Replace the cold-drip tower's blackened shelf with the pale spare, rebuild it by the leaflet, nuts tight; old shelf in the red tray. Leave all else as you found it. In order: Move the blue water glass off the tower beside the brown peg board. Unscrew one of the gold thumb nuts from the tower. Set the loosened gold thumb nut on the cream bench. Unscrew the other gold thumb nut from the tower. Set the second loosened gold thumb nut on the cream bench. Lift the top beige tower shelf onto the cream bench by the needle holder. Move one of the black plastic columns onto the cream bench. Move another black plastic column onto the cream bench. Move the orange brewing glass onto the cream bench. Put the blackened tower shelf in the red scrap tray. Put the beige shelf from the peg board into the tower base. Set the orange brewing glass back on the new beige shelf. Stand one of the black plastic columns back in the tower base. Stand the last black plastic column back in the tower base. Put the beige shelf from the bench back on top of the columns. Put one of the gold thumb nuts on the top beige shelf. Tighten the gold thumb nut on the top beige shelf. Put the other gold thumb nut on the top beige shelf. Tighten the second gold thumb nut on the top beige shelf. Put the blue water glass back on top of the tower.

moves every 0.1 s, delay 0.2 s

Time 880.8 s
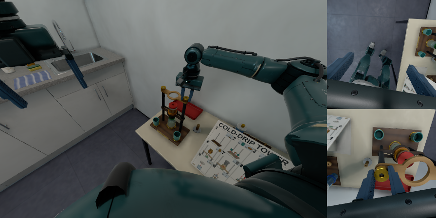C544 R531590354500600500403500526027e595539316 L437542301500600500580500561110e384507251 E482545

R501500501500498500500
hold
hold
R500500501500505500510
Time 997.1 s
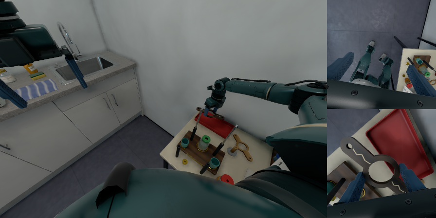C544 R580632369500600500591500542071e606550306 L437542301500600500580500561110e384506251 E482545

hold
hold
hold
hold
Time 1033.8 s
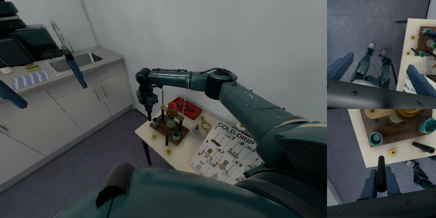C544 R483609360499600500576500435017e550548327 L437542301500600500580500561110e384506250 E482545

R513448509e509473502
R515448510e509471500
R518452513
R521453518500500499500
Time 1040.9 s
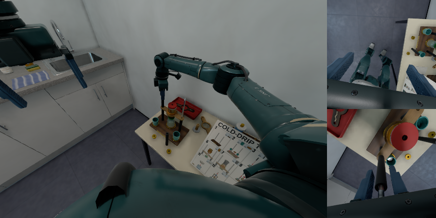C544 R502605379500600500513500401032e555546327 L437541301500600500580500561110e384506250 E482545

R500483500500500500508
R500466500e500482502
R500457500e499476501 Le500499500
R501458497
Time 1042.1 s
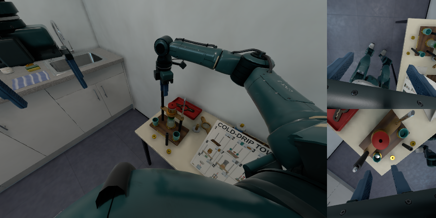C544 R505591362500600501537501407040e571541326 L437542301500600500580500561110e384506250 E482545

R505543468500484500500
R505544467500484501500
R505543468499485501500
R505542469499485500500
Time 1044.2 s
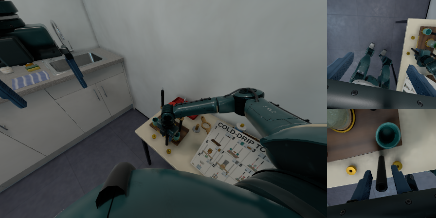C544 R508646334500600500576500434040e576565320 L437541301500600500580500561110e384506250 E482545

R500500500500500500460
hold
hold
hold
hold
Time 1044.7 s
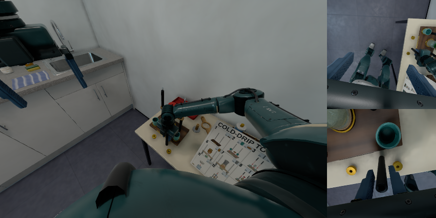C544 R508646334500600500576500435021e576565320 L437541301500600500580500561110e384506250 E482545

hold
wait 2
R500488500e502491502
R501476500
R503463502
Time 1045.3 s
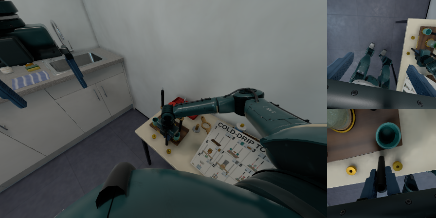C544 R508646333500600500576500434017e576564320 L437541301500600500580500561110e384506250 E482545

R506456504
R510451508
R513450510e515474500
R514449511e515472499
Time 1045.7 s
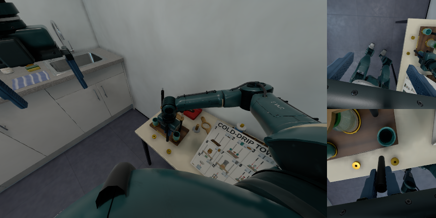C544 R510629335500600500576500434017e582556321 L437542301500600500580500561110e384506250 E482545

R513449511
R513449511
R514450511
R514449511
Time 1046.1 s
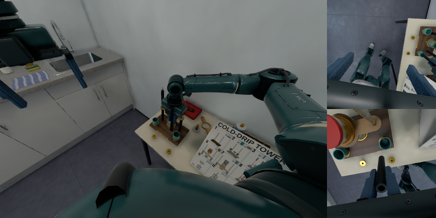C544 R516607339499600500575501434017e588545320 L437541301500600500580500561110e384506250 E482545

R514449511
R514449512500500499500
R514448512e503477497
R514450512
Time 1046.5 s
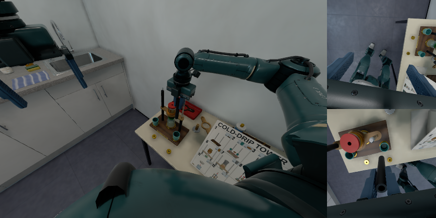C544 R522585344499600500576501434017e591536318 L437541301500600500580500561110e384506250 E482545

R516452513
R519466515
R520482516501500500500
R514493511
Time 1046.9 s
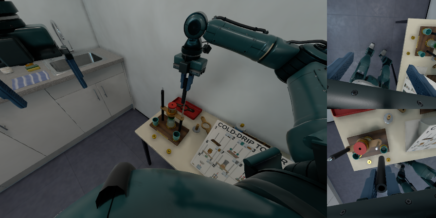C544 R528564349500600500576500435017e593529316 L437541301500600500580500561110e384506250 E482545

hold
hold
hold
hold
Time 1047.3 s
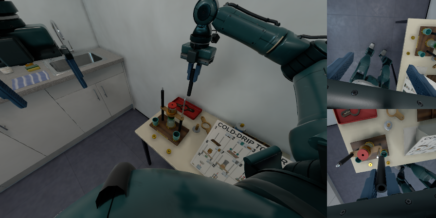C544 R533561352499600501576501435017e594529316 L437541301500600500580500561110e384506250 E482545

hold
R494509504499500500500
R490516508
R492516506499500500500
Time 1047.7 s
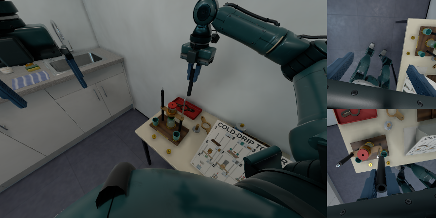C544 R532562353499600500576501435017e593529316 L437541301500600500580500561110e384506251 E482545

R497510502
R500507500
R501506500
R500504500
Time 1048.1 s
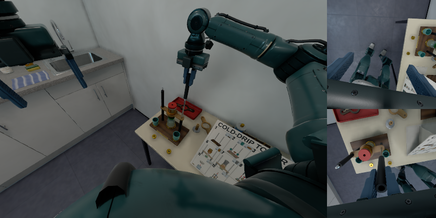C544 R530567355499600500576500435017e592531317 L437541301500600500580500561110e384506250 E482545

hold
R500500500
hold
R500501500
R500503500
R500506500
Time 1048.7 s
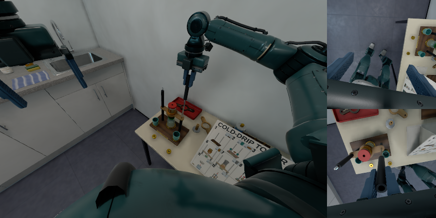C544 R530569354499600500576500435017e592532317 L437541301500600500580500561110e384506250 E482545

R500507500
R500507500
R500504500
hold
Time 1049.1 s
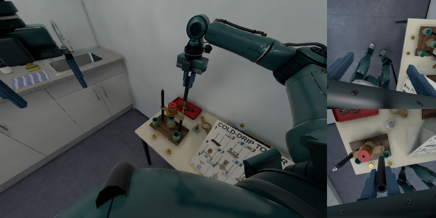C544 R530571355499600500576500435017e592533317 L437541301500600500580500561110e384506250 E482545

R500500500
hold
R500503500
R500516500
R500531500e503508499
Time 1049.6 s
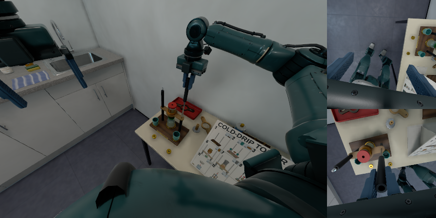C544 R530572355500600500576500435017e592533317 L437541301500600500580500561110e384506250 E482545

R500539500500500501500
R500542500
R500542500
R500540500
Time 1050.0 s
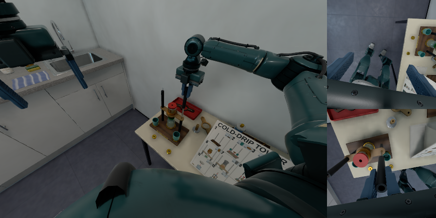C544 R530588355499600499576500435017e594539316 L437542301500600500580500561110e384506250 E482545

R500534500
R500525500
R500516500
R500512500
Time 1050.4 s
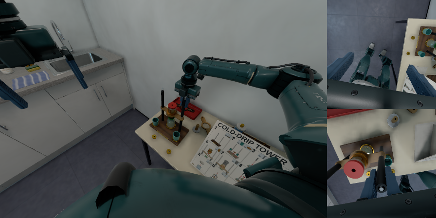C544 R530603355499600500576500435017e594545316 L437542301500600500580500561110e384506250 E482545

hold
R500502500
hold
hold
R500501500500500500515
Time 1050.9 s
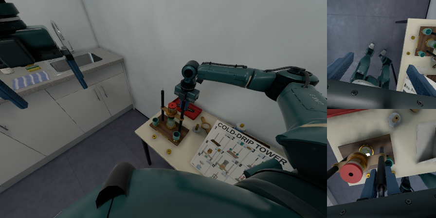C544 R530605355499600500576501435017e594546316 L437542301500600500580500561110e384506251 E482545

hold
hold
hold
R500499500
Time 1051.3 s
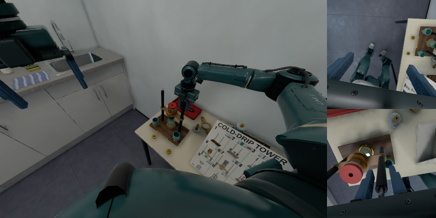C544 R530606355499600500576500435032e594546316 L437542301500600500580500561110e384506250 E482545

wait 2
R500483500500500500540e500490501
R500465500500500500540
R500456500500500500540
R502461501500500500540
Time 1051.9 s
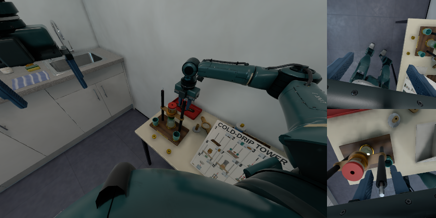C544 R530598355499600500576501435045e594542316 L437541301500600500580500561110e384506250 E482545

R512483504500499500534
R524508507500498500500
R531528509499497500500
R533537509499496500500
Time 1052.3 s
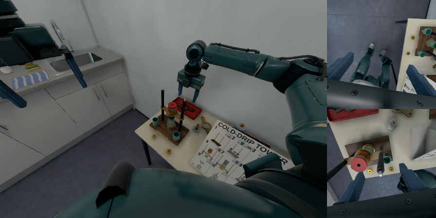C544 R535590356499600500577501436081e597539314 L437541301500600500580500561110e385506250 E482545

R532540509500496499500
R532540509501496499500e512508490
R532540509500496500500
R533540510500496500500
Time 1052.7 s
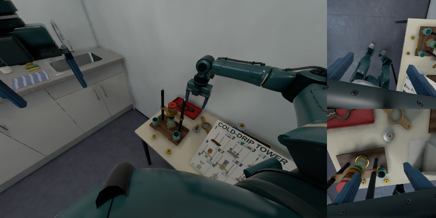C544 R549606360500600500580500440088e603544310 L437541301500600500580500561110e384506250 E482545

R533540510500496500500
R531540509501497500500
R532540509501497500500
R533540509500496500500
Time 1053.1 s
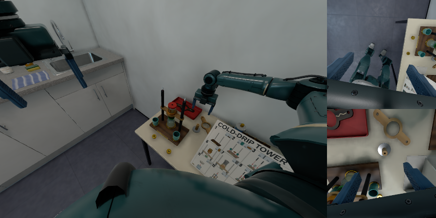C544 R563624364499600499583500445088e606549307 L437541301500600500580500561110e384506250 E482545

R532539509500496500500
R531539509501496500500e495511502
R526534508501497500500
R520525506
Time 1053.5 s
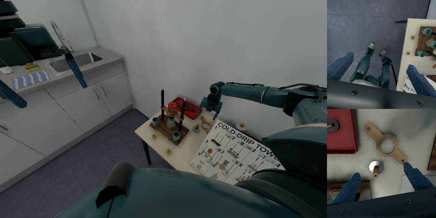C544 R578641368499600499587500450088e605555306 L437541301500600500580500561110e384506250 E482545

R511514503500499500500
hold
hold
hold
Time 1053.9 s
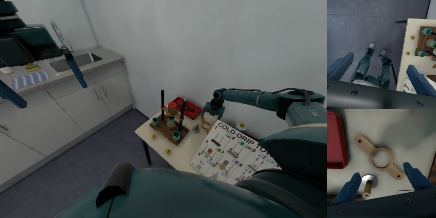C544 R583648369499600499588500452088e603558307 L437541301500600500580500561110e384506250 E482545

R500512500
R500525500
R499530499
R499528499
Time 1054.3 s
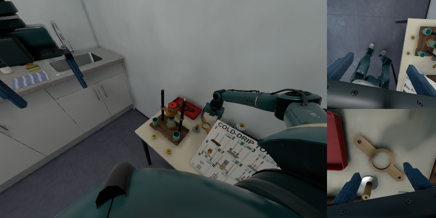C544 R583653369500600500588500452088e601560308 L437541301500600500580500561110e384506250 E482545

R499526499
R500523500501501500500
R500514500
hold
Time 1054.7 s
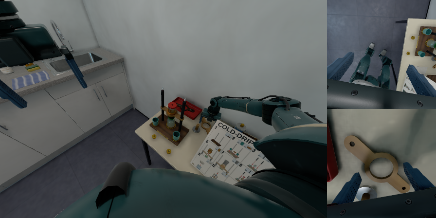C544 R583664369500600500587500451088e596567309 L437541301500600500580500561110e384506250 E482545

hold
hold
R500500500500500500460
R500500500500500500460
R500500500500500500460
